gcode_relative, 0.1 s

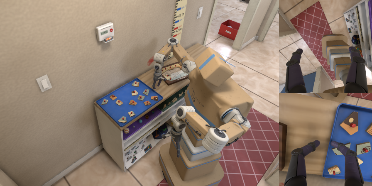R 215 -478 63, -1 0 -100, 86 51 -1, 31, tips 0 -24 146, 0 23 146. L 369 163 182, 1 0 -100, 0 -100 0, 126, tips 0 75 146, 0 -74 147. Base. Camera 787 724 1286, -23 -67 -70, -95 31 1

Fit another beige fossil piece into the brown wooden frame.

T1 G91 G1 X3.1 Y4.3 Z0.2 A0.0 B0.0 C0.0 S31.4
T2 G91 G1 X-0.4 Y0.0 Z0.2
